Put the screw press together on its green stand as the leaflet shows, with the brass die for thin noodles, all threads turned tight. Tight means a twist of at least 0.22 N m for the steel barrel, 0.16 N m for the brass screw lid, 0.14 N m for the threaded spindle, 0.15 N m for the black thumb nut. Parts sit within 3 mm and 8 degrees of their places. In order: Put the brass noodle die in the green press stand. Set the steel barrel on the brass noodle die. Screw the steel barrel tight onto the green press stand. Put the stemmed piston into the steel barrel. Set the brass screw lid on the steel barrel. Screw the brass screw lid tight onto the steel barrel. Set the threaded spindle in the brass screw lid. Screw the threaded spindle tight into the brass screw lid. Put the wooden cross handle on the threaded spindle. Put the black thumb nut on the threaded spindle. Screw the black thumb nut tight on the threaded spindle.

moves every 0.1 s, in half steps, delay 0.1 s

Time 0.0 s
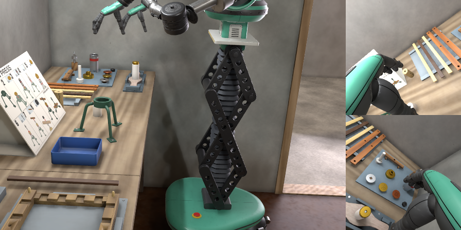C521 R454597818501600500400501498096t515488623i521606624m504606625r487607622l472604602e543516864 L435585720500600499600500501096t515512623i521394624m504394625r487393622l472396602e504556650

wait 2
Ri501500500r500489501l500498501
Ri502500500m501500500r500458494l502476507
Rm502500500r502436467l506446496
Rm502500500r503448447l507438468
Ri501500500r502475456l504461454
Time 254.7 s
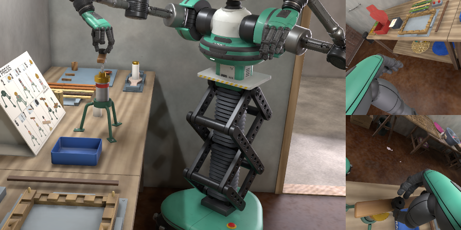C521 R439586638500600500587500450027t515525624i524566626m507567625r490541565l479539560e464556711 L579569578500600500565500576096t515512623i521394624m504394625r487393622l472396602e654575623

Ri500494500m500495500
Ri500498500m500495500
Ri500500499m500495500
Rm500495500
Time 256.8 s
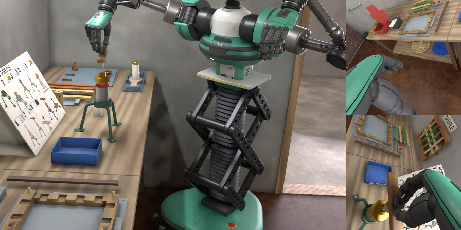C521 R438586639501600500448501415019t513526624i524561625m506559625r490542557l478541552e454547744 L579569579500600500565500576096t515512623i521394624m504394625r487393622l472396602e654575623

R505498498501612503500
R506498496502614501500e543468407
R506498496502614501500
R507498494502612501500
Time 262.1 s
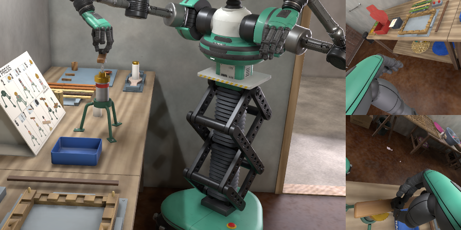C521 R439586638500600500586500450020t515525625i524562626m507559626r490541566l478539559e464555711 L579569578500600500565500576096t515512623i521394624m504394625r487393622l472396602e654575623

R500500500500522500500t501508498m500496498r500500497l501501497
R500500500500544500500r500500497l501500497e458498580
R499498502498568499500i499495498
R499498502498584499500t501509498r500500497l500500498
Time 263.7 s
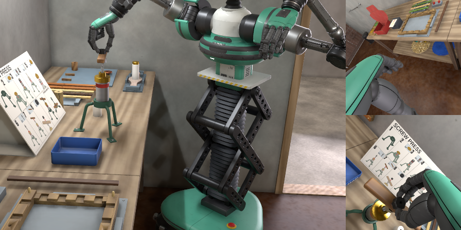C521 R438586639501600500401501487018t512527624i524561625m506559625r490542556l478542551e463536729 L579569579500600500565500576096t515512623i521394624m504394625r487393622l472396602e654575623

hold
hold
hold
R503498493500494500500t504507499i499495499m500495499
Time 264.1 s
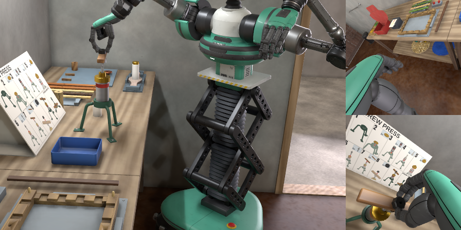C521 R438586639500600500401500516018t513528624i524562625m506560625r490543556l478542551e466536721 L579569579500600500565500576096t515512623i521394624m504394625r487393622l472396602e654575623

R503498493500486500500t501502500i500499500m500499500
R503498493500470500500t500499500i500501500m500501500
R503498493500450500500t500499500i500501500m500502500
R502498495500424500500t500498500i500501500e473504562
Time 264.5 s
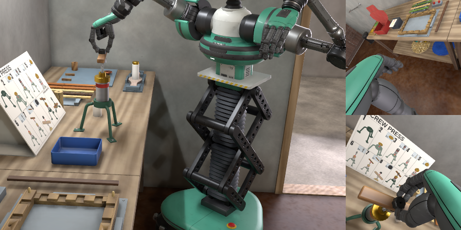C521 R439586639500600500400500505020t513527624i524563626m506561626r490543556l478542551e465536724 L579569579500600500565500576096t515512623i521394624m504394625r487393622l472396602e654575623

R502498496500400500500t500497500i500502500m500502500
R501496498500388500500t501495500i500506500m500506499r500499502l500499501
R500496500500388500500t501496500m500508499r500499504l501498503e469538565
R498498499499392502500t502499500m501506499r500498507l501498506
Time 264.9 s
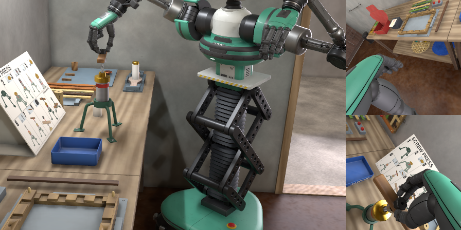C521 R439586638501600501420501440027t513524624i524566626m506565626r490542556l478542551e458540739 L579569579500600500565500576096t515512623i521394624m504394625r487393622l472396602e654575623

R498498499497396501500t501501500m501502500l500499504
R498500499498398499500t501502500r500500503
R498500499500400500500m500499500r500500502l500500502e484564471
R498502499500396500500r500500502
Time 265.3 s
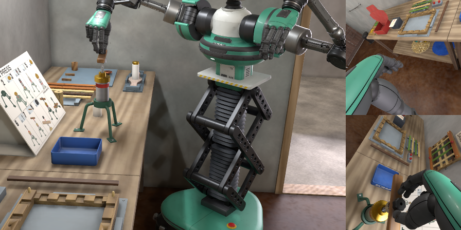C521 R439586638500600500486500401032t514523624i524570626m507570625r490541563l478540556e454549744 L579569579500600500565500576096t515512623i521394624m504394625r487393622l472396602e654575623

R497504501501390498500r500500502
R501500498500400500500r500500502l501500502
R505502498500422500500
R504502500502436501500
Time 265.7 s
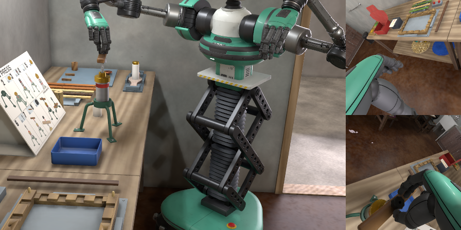C521 R439586638500600500559500419031t515524624i524570626m506570625r490541565l478540558e455558729 L579569579500600500565500576096t515512623i521394624m504394625r487393622l472396602e654575623

R501500503502442501500l500499501
R502500501502460501500
hold
R499498502
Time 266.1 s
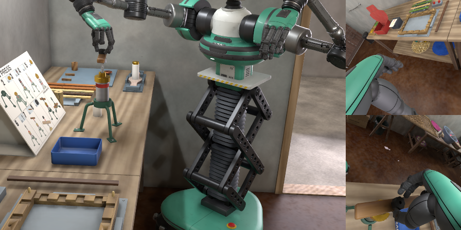C521 R439586638501600500586499449031t515524624i524570626m506570625r490541566l478539560e464557711 L579569578500600500565500576096t515512623i521394624m504394625r487393622l472396602e654575623

hold
hold
hold
Rt500505500i500494500m500496500
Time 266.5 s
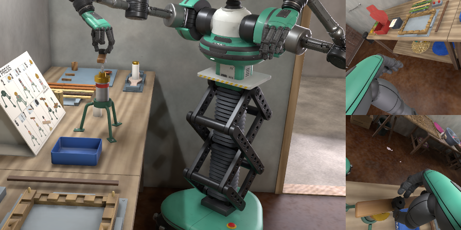C521 R439586638500600500587500450031t515524624i524570626m506570625r490541566l478539560e464556710 L579569579500600500565500576096t515512623i521394624m504394625r487393622l472396602e654575623

Rm500495500
Rt500505500i500493500
Rt500499500i500493500m500495500
Ri500493500m500495500
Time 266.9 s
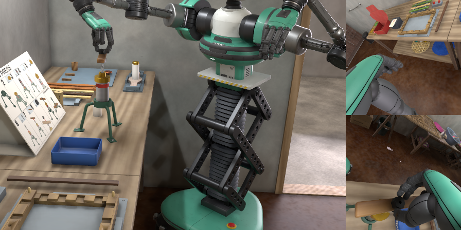C521 R439586638500600501586500450025t515526625i524565626m506566625r490541566l478539560e464556710 L579569578500600500565500576096t515512623i521394624m504394625r487393622l472396602e654575623

Ri500499499m500495500
Rm500495500
Rm500495500
Rm500495500
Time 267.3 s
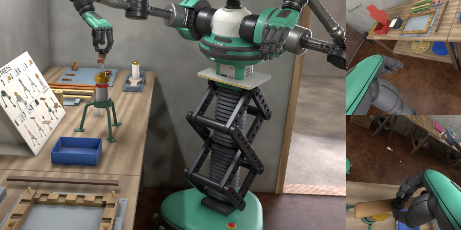C521 R439586638500600501586500450022t515524625i524562626m506560625r490541566l478539560e464556710 L580569578500600500565500576096t515512623i521394624m504394625r487393622l472396602e654575623

Rt501505499i499498500m500499499
Rt501510498i499496499m500497498r500500498l501501498
Rt501512498i499495499m499496498r500500497
R500500500500506500500m499495498l501501497e491496516
R500498500500520500500t501508498r500500497 Le493508495
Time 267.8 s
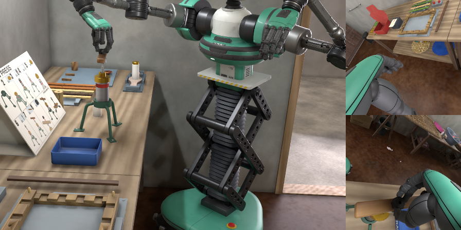C521 R439586638500600501586500450019t515526624i524561625m506559625r490541564l479540558e464556710 L579569578500600500565500576096t515512623i521394624m504394625r487393622l472396602e654575623

R499500502498540499500t501509498i499495499r500500497l500500498
R497498501498564499500t501508498m500496498l500500498
R499498502498580499500t501510498m500496498r500500497l500500498
R499498502498592499500t501512497i499494498m500495498l500501498e469488600
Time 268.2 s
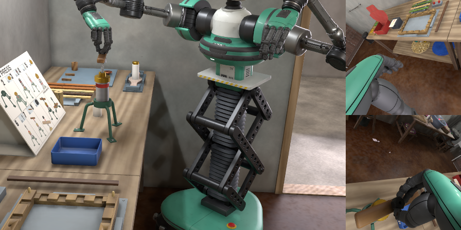C521 R439586638500600501568501427019t514526624i523561626m506559625r490541561l479540556e457557724 L579569578500600500565500576096t515512623i521394624m504394625r487393622l472396602e654576623

R499498502500602500500r500501497l500501498
R502498501500606500500t502512497l500501498
R502498501497606501500r500501498l500501498
R502498501497606501500l500501498e509458519
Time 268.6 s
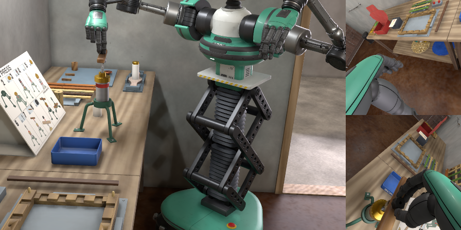C521 R439586638500600501502501400018t513527624i523561625m506559625r490541558l478541553e453553742 L579569579500600500565500576096t515512623i521394624m504394625r487393622l472396602e654576623

R504498500500606500500
R505498498500608500500t504512497m500494497r499501499
R505498498500612500500e526458440
R505498498502614501500
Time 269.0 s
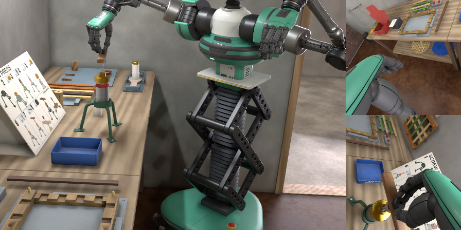C521 R438586639501600500430501429018t513527624i523561625m506559626r490542557l478542551e455545742 L579569579500600500565500576096t515512623i521394624m504394625r487393622l472396602e654576623

R506498496502614501500e542470403
R506498496502598501500
R505498493501554503500
R505498493502516501500
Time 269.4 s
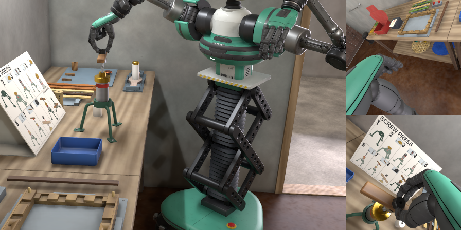C521 R438586639501600499400501494018t513527624i523561626m506560625r490542556l478542551e462539726 L579569579500600500565500576096t515512623i521394624m504394625r487393622l472396602e654576623

Rt505511498i499493498
hold
R505498493502498501500t503506499i500496499m500496499
R505498493502492501500t500501500i500499500m500499500
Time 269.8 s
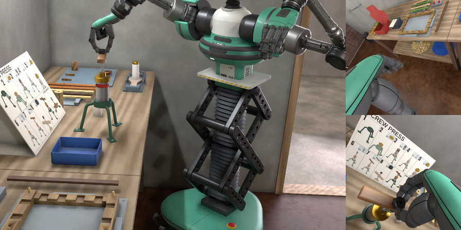C521 R438586639500600499400500508018t513528624i523561626m506560625r490542556l478542551e463539723 L579569579500600500565500576096t515512623i521394624m504394625r487393622l472396602e654576623

R503498493500482500500t500499500i500501500m500501500
R502498495500466500500t500498500i500501500m500501500
R502498495500444500500t500498499i500502499m500502499e481502544
R502498496500418500500t500497499i500502499m500502499
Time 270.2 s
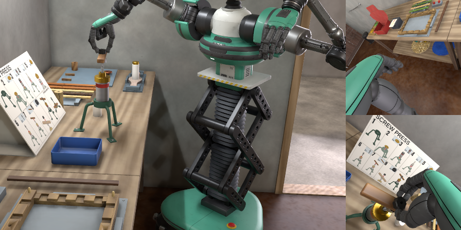C521 R439586639500600500400500495022t512526624i524563626m506563626r490542556l478542551e462539726 L579569579500600500565500576096t515512623i521394624m504394625r487393622l472396602e654576623

R501498498500400500500t501495500i500507500m500507499r500499502l500499502
R500498500500392500500t502498500i500506500m500507499r501497503e471532570
R499498502500392500500t502500501r500498506l501498505
R497498501499396502500m500501500r500499504l501499503
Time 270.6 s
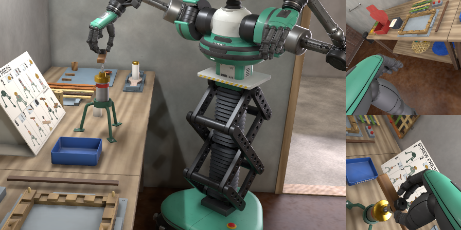C521 R439586638501600501427501432032t513522624i524569625m506569625r490541558l478541553e456544740 L579569579500600500565500576096t515512623i521394624m504394625r487393622l472396602e654576623

R496500498500398500500r500500503l501498504
R498500499500398500500t501501500r500500502l501498503
R498500499500396500500r500500502e499530462
R498500499500394500500r500500502l500500502
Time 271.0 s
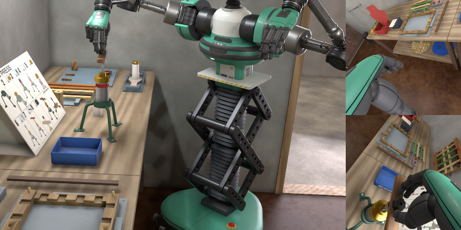C521 R439586638500600501496501400032t514523624i524570625m506570625r490540563l479539557e453553743 L579569579500600500565500576096t515512623i521394624m504394625r487393622l472396602e654576623

R501500498500396500500r500500502
R503502499500410500500r500500502
R503502499500424500500
R502500501500434500500
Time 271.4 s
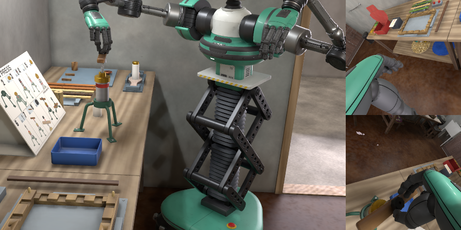C521 R439586638500600500564500423031t515524624i524570625m506570625r490540565l479539559e456557727 L579569578500600500565500576096t515512623i521394624m504394625r487393622l472396602e654576623

R502500501502458501500
R502500501502484501500
hold
hold
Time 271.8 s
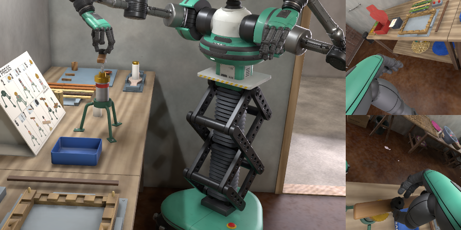C521 R439586638500600500585499448031t515524624i524570625m506570625r490540566l479539559e463556713 L579569578500600500565500576096t515512623i521394624m504394625r487393622l472396602e654576623

hold
hold
Rt500505500i500496500m500495500
hold
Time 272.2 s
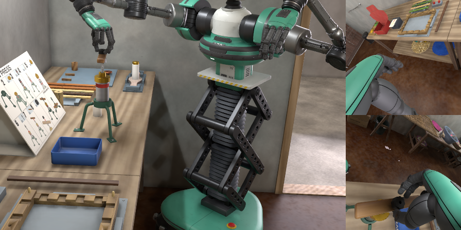C521 R439586638500600500585500448031t515524624i524570625m506570625r490540566l479539559e463556712 L579569579500600500565500576096t515512623i521394624m504394625r487393622l472396602e654576623

Ri500496500
Rt500499500i500496500m500495500
Ri500496500
Ri500496500m500495500
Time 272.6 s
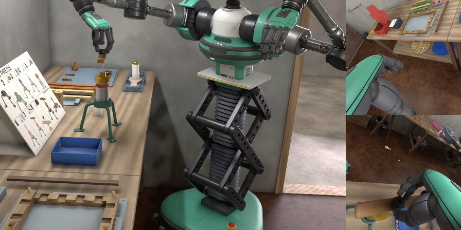C521 R439586638500600500585500448024t515526625i524565625m506565625r490540566l479539559e463556712 L579569579500600500565500576096t515512623i521394624m504394625r487393622l472396602e654576623

Ri500496500m500495500
Ri500495500m500495500
Ri499500500m500495500
Rt500503500i500499500m500499500
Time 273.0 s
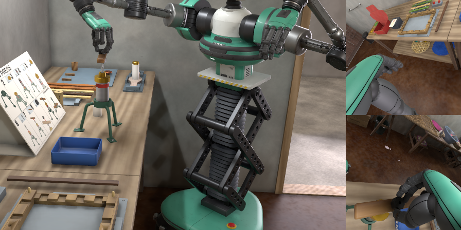C521 R439586638500600500585500448021t515524625i524561626m506558626r490540566l479539559e463556712 L579569578500600500565500576096t515512623i521394624m504394625r487393622l472396602e654576623

R499500502t501508499i499497499m500499499r500501499
Rt501511498i500495499m500498498r500500497l501501498
R499500502500506500500m500496498
R499500502500522500500t501510498i499494498m500494498r500500497l501501497e474498539
R499498502500542500500r500500497
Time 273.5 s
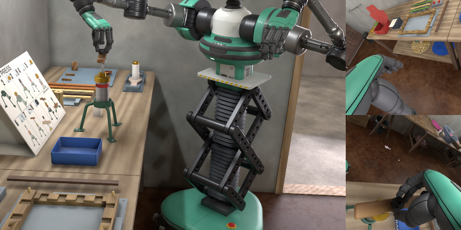C521 R439586638500600500585500447019t515526625i524561626m506558625r490540564l479539558e462556714 L579569578500600500565500576096t515512623i521394624m504394625r487393622l472396602e654576623

R499498502500566500500t501511498i499494498l500500498
R499498502498584499500t502513497i499493498m500494497r500500497l500500498e460498602
R499498502498594499500l500500498
R501498503498602499500r500501497l500501498
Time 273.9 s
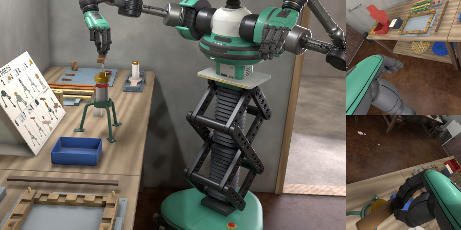C521 R439586638500600501552501415018t514526625i524560625m506558626r490540561l479540555e454556731 L579569578500600500565500576096t515512623i521394624m504394625r487393622l472396602e654575623

R502498501498604499500m499493497l500501498e497466566
R504498502498602499500
R504498502498600499500t503513497r500501498l500501498
R504498500500602500500
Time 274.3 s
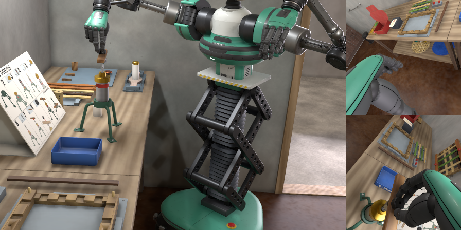C521 R438586638500600501479501402018t513527625i524560626m506558625r490541558l478541553e453550745 L579569579500600500565500576096t515512623i521394624m504394625r487393622l472396602e654575623

R507498499500606500500e522454466
R507498499500610500500t505513497r499501499
R508498497500614500500
R506498496502616501500e544470404
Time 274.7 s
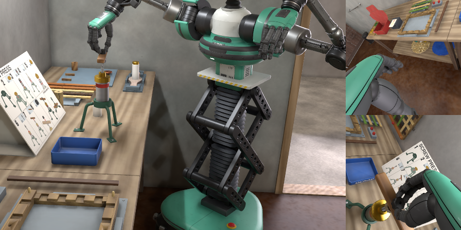C521 R438586639501600500416501445018t513527624i524560626m506558625r490542556l478542551e457542739 L579569579501600500565500576096t515512623i521394624m504394625r487393622l472396602e654575623

R507498494501606503500
R508498492501564503500
hold
R505498493
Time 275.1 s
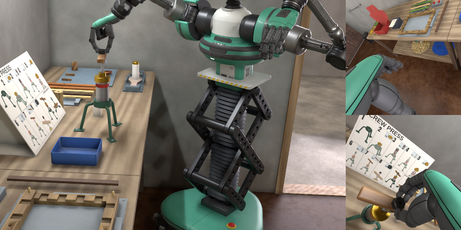C521 R438586640500600500401500513018t513527624i524561626m506559626r490542556l478542551e464538722 L579569579500600500565500576096t515512623i521394624m504394625r487393622l472396602e654575623

R505498493500500500500
Rt504509498i499495498m500495498r500501500
R506498492500494500500t501503500i500498500m500498500r500501500
R506498492500484500500t500499500i500501500m500501500r500499500
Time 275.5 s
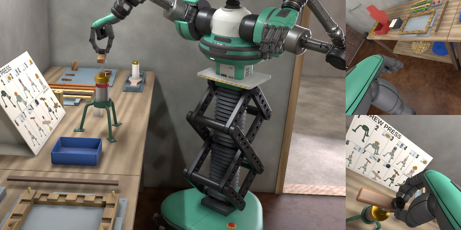C521 R438586640500600500401500514018t514527624i524561626m506559626r490542556l478542551e465538722 L579569579500600500565500576096t515512623i521394624m504394625r487393622l472396602e654575623

R503498493500468500500t500498500i500501500m500501500r500499500
R503498493500448500500t500498499i500501499m500501499
R502498495500422500500t500497500i500502500m500501500e472506564
R502498496498402499500t501494500i500507500m500507499r500500502l500499501
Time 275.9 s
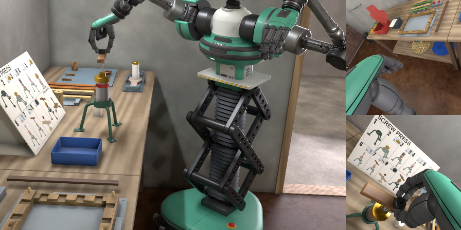C521 R439586639500600500400500491022t513525624i524563626m506562626r490542556l478542551e462539727 L579569579500600500565500576096t515512623i521394624m504394625r487393622l472396602e654575623

R502498501498392499500t501496500m500509499r500500504l500498504
R499500502500392500500t501499500i499505500m501509498r500501505l500499503e474534565
R498498499500394500500t501503500m500503500r500499506l501499505
R498498499500396500500r500500504l501499504
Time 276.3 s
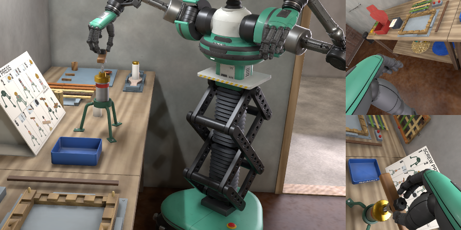C521 R439586638500600501435501424034t514521624i524569626m506571625r490542560l478540554e455544742 L579569579500600500565500576096t515512623i521394624m504394625r487393622l472396602e654576623

R498500499500396500500m500498500r500500502l501499504
R498500499498396499500r500500502
R500502500498394499500l500500502
R500502500500396500500e511520424
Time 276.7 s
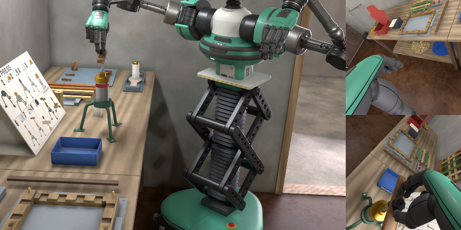C521 R439586638500600501507501400032t515523624i523570626m506570625r490541564l479539558e453553742 L579569579500600500565500576096t515512623i521394624m504394625r487393622l472396602e654575623

R503502499501430498500r500499501
Rr500499501
R502498501500496500500
hold
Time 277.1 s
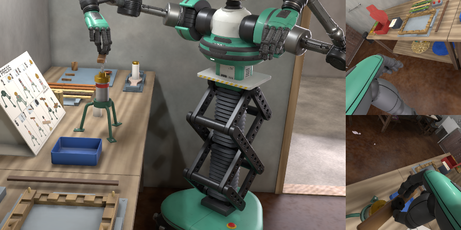C521 R439586638501600500555500416032t515523624i523570626m506570625r490540566l478539560e455556731 L579569578500600500565500576096t515512623i521394624m504394625r487393622l472396602e654575623

Ri500496500m500499501
Ri500494500m500496501
Ri500493499m500495500
Ri500493500m500494500
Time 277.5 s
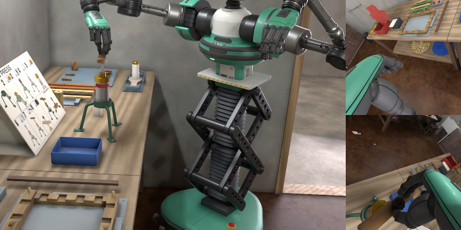C521 R439586638500600500555500416030t515524624i523567626m506569626r490540566l478539560e455556731 L579569579500600500565500576096t515512623i521394624m504394625r487393622l472396602e654575623

Ri500494500m500494500
Ri500495500m500495500
Ri500499500m500494500
Ri500500499m500494500
